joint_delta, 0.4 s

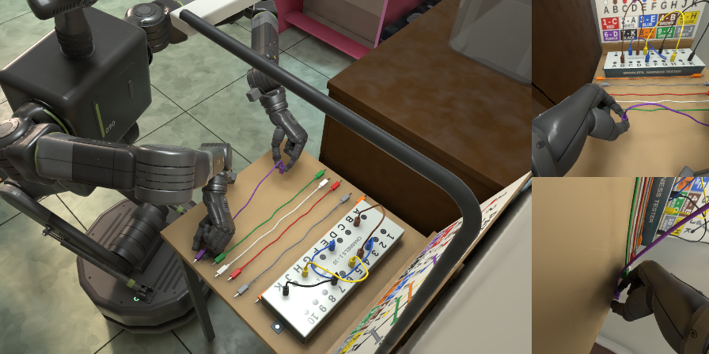R joints 112 -1 -131 108 83 -109 102, 388 -160 12, -30 -79 -53, 95 -31 -7, 9, tips 15 30 124, 15 64 125, 6 44 75, -10 41 66, -21 39 60. L joints 96 59 -97 125 51 -44 90, 482 110 69, -2 -52 -85, -100 4 0, 1, tips 16 -36 124, 16 -58 126, 6 -45 63, -10 -43 56, -22 -42 51. Torso joints 176. Base. Camera 714 -543 900, -24 57 -79, 92 39 0

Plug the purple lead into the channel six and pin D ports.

R499500500499500501499494t500504500i501494500m500500500r500499500l500500501 L500500500500500500500499t501490497i502510497m500500500r500501500l500500500 B500500500
